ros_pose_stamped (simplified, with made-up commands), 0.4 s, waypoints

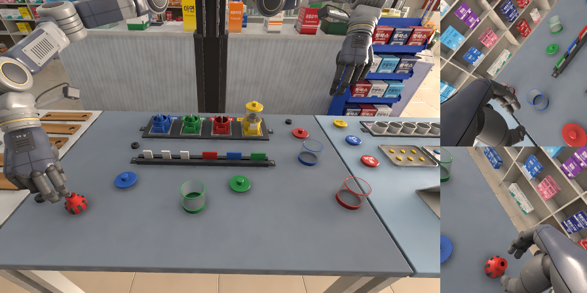R 685 -311 77, -1 0 -100, 87 49 -1, 36, tips 14 22 124, 23 72 125, 6 72 125, -10 40 66, -21 39 59. L 425 372 203, 0 0 -100, -93 36 0, 26, tips 15 -26 124, 23 -67 125, 6 -68 126, -10 -40 66, -21 -39 60. Base. Camera 982 36 445, -77 1 -64, 0 100 2
right_pose: {position: {x: 0.6852, y: -0.3112, z: 0.0774}, orientation: {x: -0.505, y: -0.863, z: 0.002, w: 0.002}}
right_gripper: {position: 0.0356}
right_thumb: {thumb_x: 0.0144, thumb_y: 0.0216, thumb_z: 0.1240}
right_index: {index_x: 0.0233, index_y: 0.0723, index_z: 0.1252}
right_middle: {middle_x: 0.0059, middle_y: 0.0721, middle_z: 0.1251}
right_ring: {ring_x: -0.0098, ring_y: 0.0398, ring_z: 0.0658}
right_little: {little_x: -0.0211, little_y: 0.0389, little_z: 0.0594}
left_pose: {position: {x: 0.4252, y: 0.3724, z: 0.2034}, orientation: {x: -0.567, y: 0.824, z: 0.000, w: 0.002}}
left_gripper: {position: 0.0264}
left_thumb: {thumb_x: 0.0150, thumb_y: -0.0263, thumb_z: 0.1239}
left_index: {index_x: 0.0234, index_y: -0.0674, index_z: 0.1250}
left_middle: {middle_x: 0.0061, middle_y: -0.0680, middle_z: 0.1257}
left_ring: {ring_x: -0.0098, ring_y: -0.0402, ring_z: 0.0658}
left_little: {little_x: -0.0214, little_y: -0.0388, little_z: 0.0597}
base: {forward: 0.0000, left: 0.0000, turn_left: 0.000}

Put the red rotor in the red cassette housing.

right_pose: {position: {x: 0.6875, y: -0.3069, z: 0.0698}, orientation: {x: -0.505, y: -0.863, z: -0.004, w: 0.001}}
right_gripper: {position: 0.0359}
right_thumb: {thumb_x: 0.0145, thumb_y: 0.0214, thumb_z: 0.1241}
right_middle: {middle_x: 0.0059, middle_y: 0.0722, middle_z: 0.1250}
right_ring: {ring_x: -0.0098, ring_y: 0.0398, ring_z: 0.0660}
right_little: {little_x: -0.0209, little_y: 0.0395, little_z: 0.0587}
left_pose: {position: {x: 0.4252, y: 0.3726, z: 0.2034}, orientation: {x: -0.567, y: 0.824, z: 0.000, w: 0.002}}
left_gripper: {position: 0.0265}
left_thumb: {thumb_x: 0.0151, thumb_y: -0.0267, thumb_z: 0.1239}
left_middle: {middle_x: 0.0061, middle_y: -0.0673, middle_z: 0.1256}
left_ring: {ring_x: -0.0098, ring_y: -0.0402, ring_z: 0.0657}
left_little: {little_x: -0.0212, little_y: -0.0387, little_z: 0.0597}
base: {forward: -0.0002, left: 0.0001, turn_left: 0.000}
